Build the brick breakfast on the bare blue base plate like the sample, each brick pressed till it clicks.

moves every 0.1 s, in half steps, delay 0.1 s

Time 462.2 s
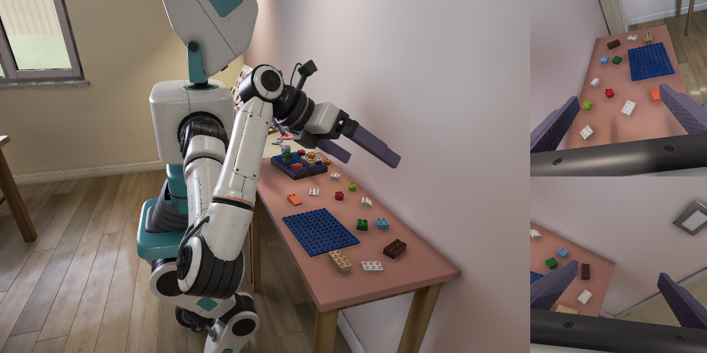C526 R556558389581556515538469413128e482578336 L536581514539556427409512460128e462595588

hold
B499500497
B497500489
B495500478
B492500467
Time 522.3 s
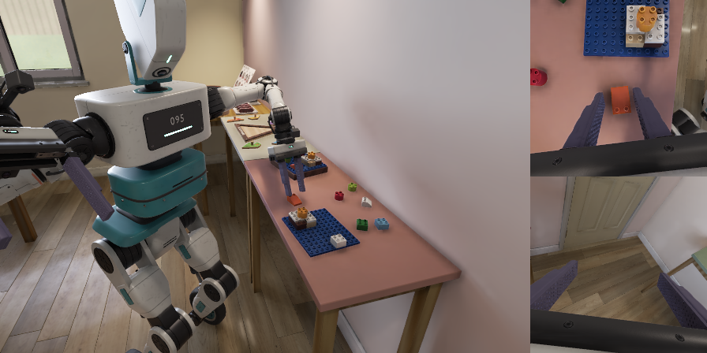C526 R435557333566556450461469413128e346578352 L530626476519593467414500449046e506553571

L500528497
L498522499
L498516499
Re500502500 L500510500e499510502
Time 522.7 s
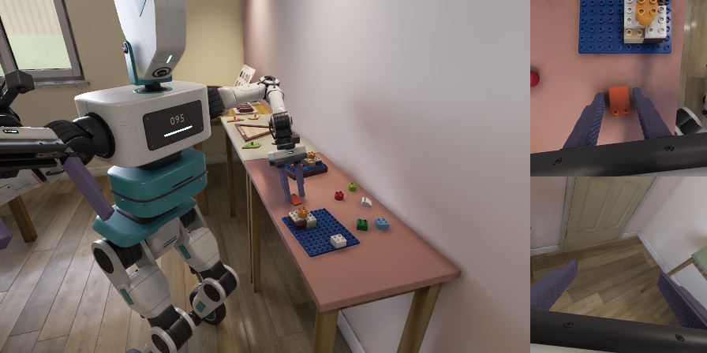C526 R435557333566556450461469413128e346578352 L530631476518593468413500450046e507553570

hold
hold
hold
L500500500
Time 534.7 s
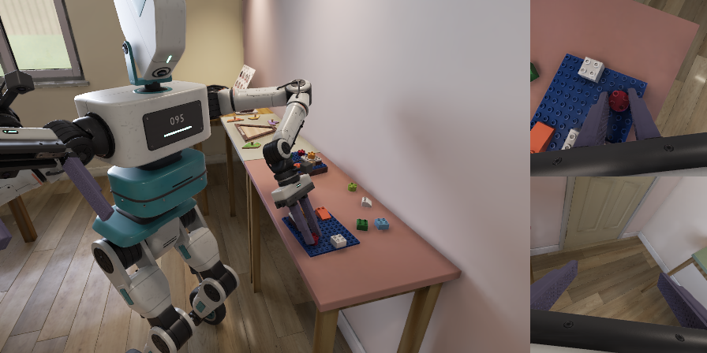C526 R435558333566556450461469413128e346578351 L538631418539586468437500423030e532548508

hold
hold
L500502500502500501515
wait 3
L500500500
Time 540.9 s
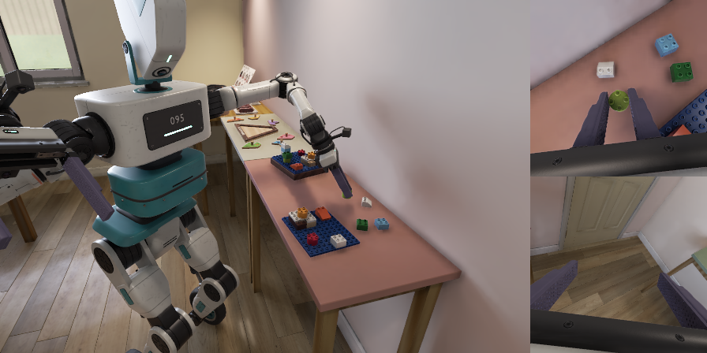C526 R435557333566556450461469413128e346578352 L573623468549587490480500402031e525546546

L454494399500518500500
L456498400500518500500
L460508412498516499500
L468514428497514500500
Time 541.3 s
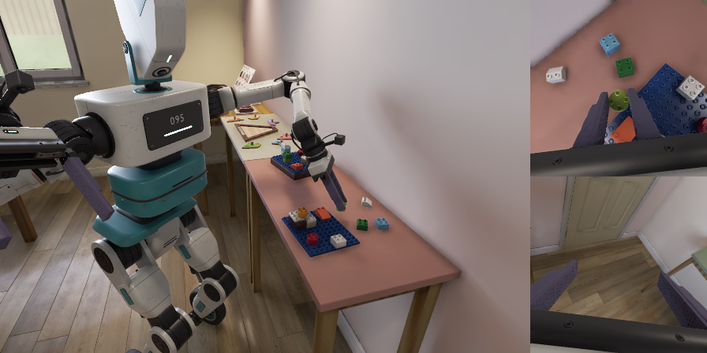C526 R435558333566556450461469413128e346578352 L561622443547587483465501406031e531544525

L480522456499510502500
L491524479500506500500
L497522493e502504494
L498514499
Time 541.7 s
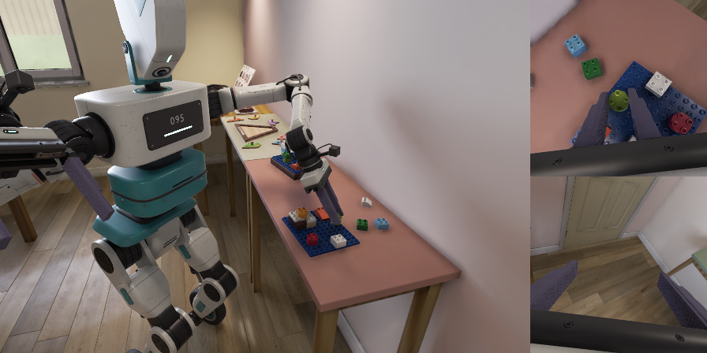C526 R435557333566556450461469413128e346578352 L558626435545587480459501409031e532545520

L500506500
hold
hold
hold
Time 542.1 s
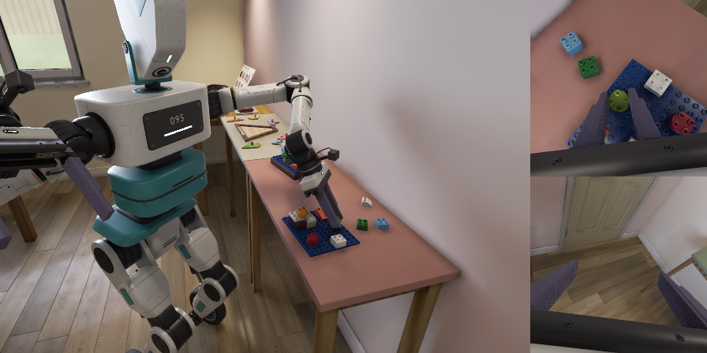C526 R435557333566556450461469413128e346578352 L558628435546587480459500409031e532546519

L500504500
L500510500500502500500
L500512500
L502512501
L500512500
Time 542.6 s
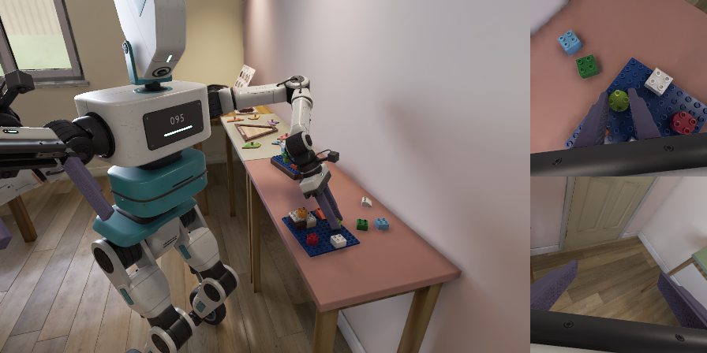C526 R435557333566556450461469413128e346578352 L558630435545587479458500409031e532547519

L500516500
L499524502
L499530502500500503500
L499528502
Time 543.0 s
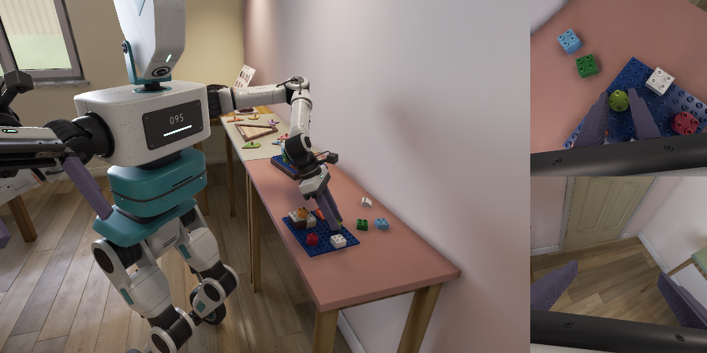C526 R435557333566556450461469413128e346578352 L558631435546586479458500409031e532548519

hold
L499520502
L499512502
L499506502
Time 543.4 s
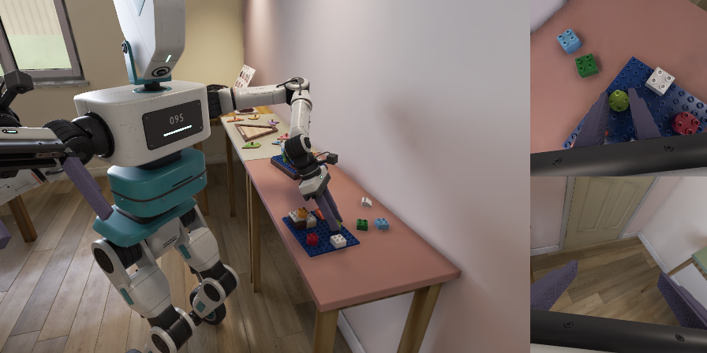C526 R435558333566556450461469413128e346578352 L558631435546586479458500409031e532548519

L500502500
hold
hold
L500502500500500500515
hold
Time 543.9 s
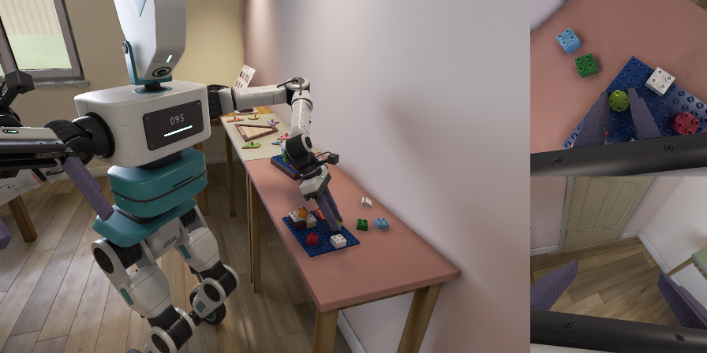C526 R435557333566556450461469413128e346578352 L558631435546587479458500409031e532548519

hold
hold
L500500500
hold
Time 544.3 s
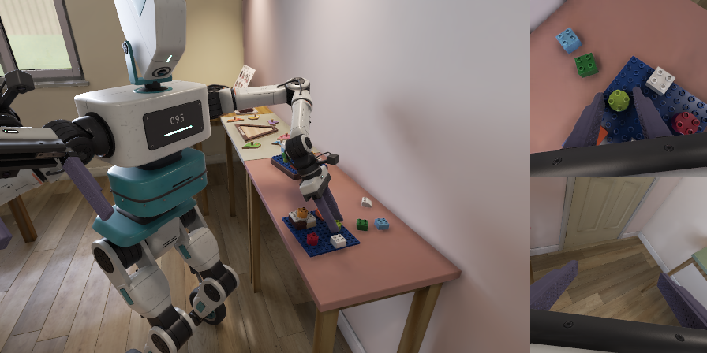C526 R435557333566556450461469413128e346578352 L558631435546587479458500409046e532548519

L500490500
L500474500
L510456503500498500500e495472507
L534444507500492500500
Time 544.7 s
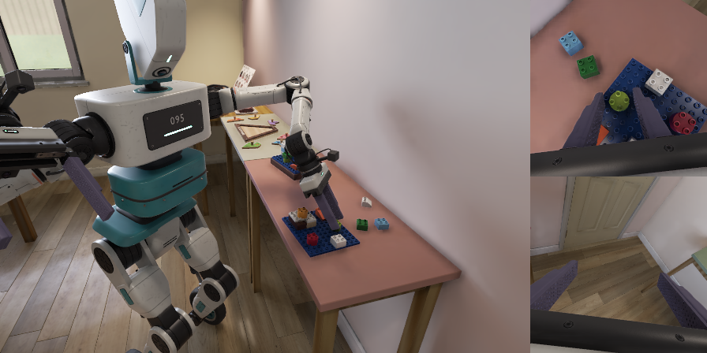C526 R435557333566556450461469413128e346578352 L558627435546587479458500409046e532547520

L561452511500486500500
L584478516500480500500
L584506516500480500500
L562526510500484500500
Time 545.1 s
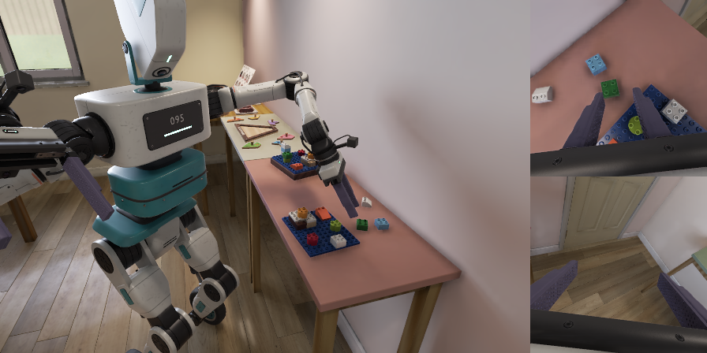C526 R435557333566556450461469413128e346578352 L572620438548587485470500405046e531543521

L535530506500490500500
L513524502
L503514500
hold
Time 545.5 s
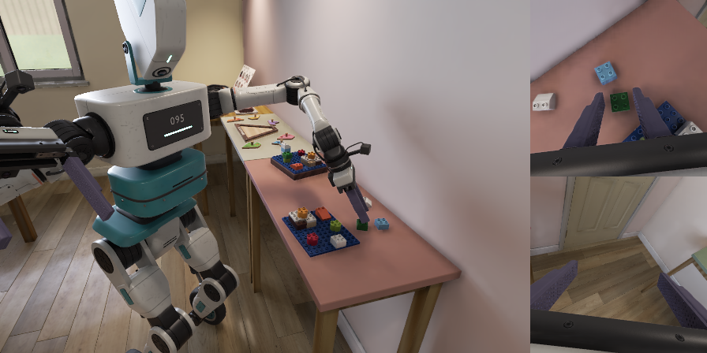C526 R435557333566556450461469413128e346578352 L579626439548587488475500403046e532546518

hold
hold
L499512502500498500500
L500526503
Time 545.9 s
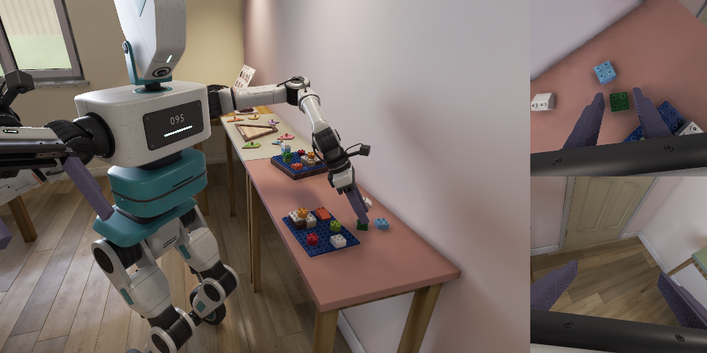C526 R435557333566556450461469413128e346578352 L579626439548587488475500403046e532547518

L502530501
L502524501
L500516500
L500510500
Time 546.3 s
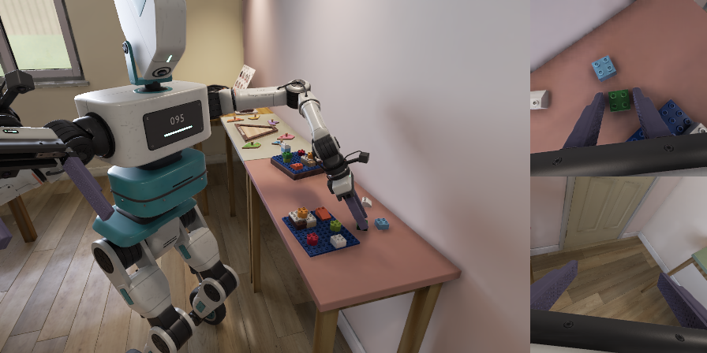C526 R435557333566556450461469413128e346578352 L579632439548587488476500403046e533549517

hold
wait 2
L500500500500500500472
hold
hold
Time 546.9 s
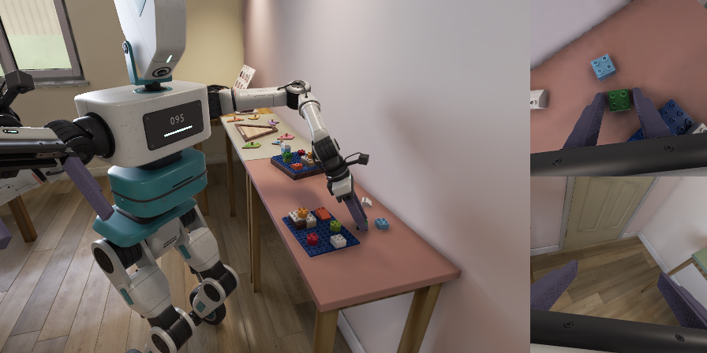C526 R435557333566556450461469413128e346578352 L579632439548587488476500403035e533550517

hold
hold
hold
L497492500e500490497
L497478500500498500500
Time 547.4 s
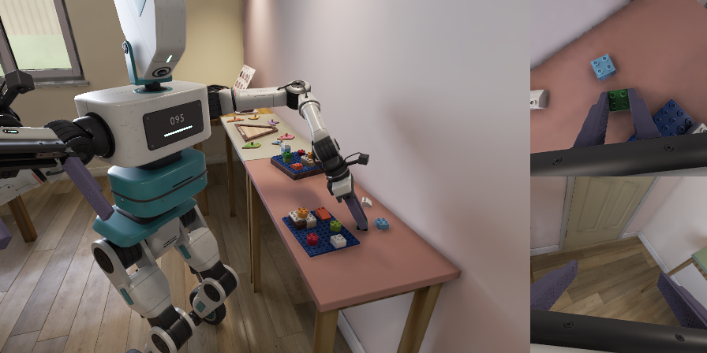C526 R435557333566556450461469413128e346578352 L579632439548587488476500403030e533550517

L490466497500490500500
L475464497500476500500
L462466495500468500500
L454468492500464500500
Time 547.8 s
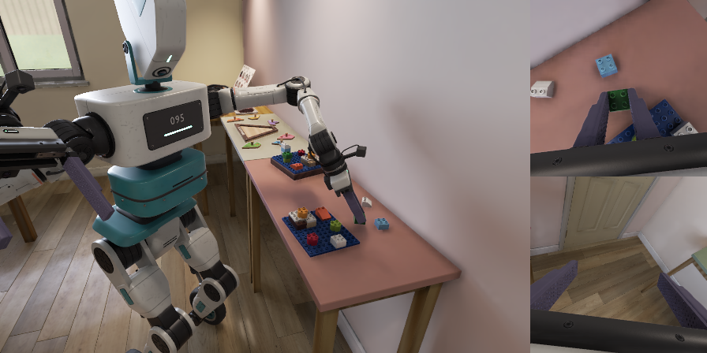C526 R435557333566556450461469413128e346578352 L575625439549587494488500401030e532546515

L451472492500464500500
L450476494502464501500
L453480493502466501500
L459486493500470500500
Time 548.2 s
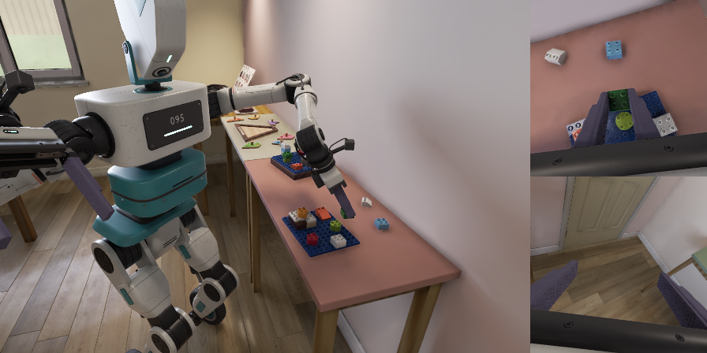C526 R435557333566556450461469413128e346578352 L563619437549587509518500402030e531543504

L466498496500476500500e494494464
L475510497500480500500e495500472
L487514498500486500500e497502480
L493518500502492501500e499510484
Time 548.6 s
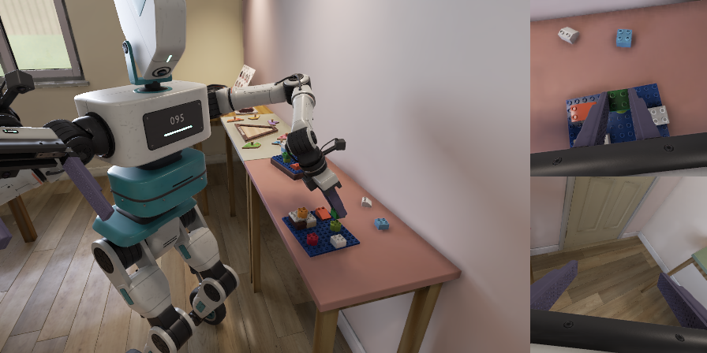C526 R435558333566556450461469413128e346578352 L558620436547587516533500405030e530542497

L498516499500494500500e500510493
L500514500
L500510500
hold
